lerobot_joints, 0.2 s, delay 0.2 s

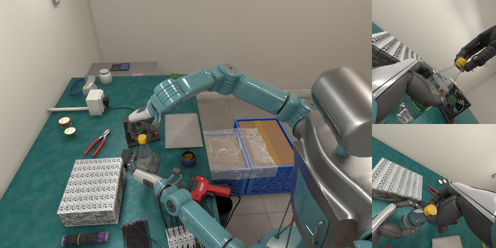R joints 129 28 -92 76 -111 92 -106, 701 -213 214, 0 0 -100, 87 -50 0, 22, tips 11 28 124, 25 64 125, 6 66 125. L joints 77 -8 -61 53 26 -3 109, 704 -214 121, 6 -100 0, -100 -6 -1, 49, tips 15 -13 124, 21 -76 125, 5 -77 125. Torso joints 113. Camera 602 406 780, -6 -77 -64, -100 7 1
{"right_j1.pos": 128.6, "right_j2.pos": 28.3, "right_j3.pos": -92.4, "right_j4.pos": 75.7, "right_j5.pos": -111.3, "right_j6.pos": 91.6, "right_j7.pos": -106.0, "right_grip.pos": 23, "right_thumb_x.pos": 10.8, "right_thumb_y.pos": 28.0, "right_thumb_z.pos": 123.7, "right_index_x.pos": 24.7, "right_index_y.pos": 64.4, "right_index_z.pos": 124.8, "right_middle_x.pos": 6.5, "right_middle_y.pos": 65.7, "right_middle_z.pos": 125.3, "left_j1.pos": 76.8, "left_j2.pos": -7.5, "left_j3.pos": -60.9, "left_j4.pos": 52.9, "left_j5.pos": 25.7, "left_j6.pos": -3.2, "left_j7.pos": 108.7, "left_grip.pos": 51, "left_thumb_x.pos": 14.9, "left_thumb_y.pos": -13.2, "left_thumb_z.pos": 124.2, "left_index_x.pos": 21.1, "left_index_y.pos": -76.3, "left_index_z.pos": 125.2, "left_middle_x.pos": 4.6, "left_middle_y.pos": -77.2, "left_middle_z.pos": 124.9, "t1.pos": 113.5}

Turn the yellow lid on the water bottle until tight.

{"right_j1.pos": 128.6, "right_j2.pos": 28.0, "right_j3.pos": -92.4, "right_j4.pos": 75.4, "right_j5.pos": -111.2, "right_j6.pos": 92.2, "right_j7.pos": -105.3, "right_grip.pos": 7, "right_thumb_x.pos": 28.6, "right_thumb_y.pos": 58.0, "right_thumb_z.pos": 111.6, "right_index_x.pos": 21.7, "right_index_y.pos": 50.7, "right_index_z.pos": 120.0, "right_middle_x.pos": 5.4, "right_middle_y.pos": 48.7, "right_middle_z.pos": 117.3, "left_j1.pos": 76.8, "left_j2.pos": -7.4, "left_j3.pos": -61.0, "left_j4.pos": 53.0, "left_j5.pos": 25.9, "left_j6.pos": -3.2, "left_j7.pos": 108.7, "left_grip.pos": 35, "left_thumb_x.pos": 18.6, "left_thumb_y.pos": -43.3, "left_thumb_z.pos": 118.2, "left_index_x.pos": 20.1, "left_index_y.pos": -56.4, "left_index_z.pos": 120.3, "left_middle_x.pos": 4.0, "left_middle_y.pos": -66.4, "left_middle_z.pos": 122.1, "t1.pos": 113.6}
